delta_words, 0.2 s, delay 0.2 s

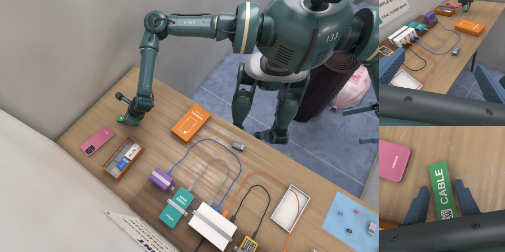R -322 857 464, -56 81 14, 26 1 97, 41. L 471 604 287, -93 37 -4, 9 34 94, 110. Base. Camera 891, -4 90 44, 100 4 0

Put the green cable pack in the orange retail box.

R close 10 L right 0
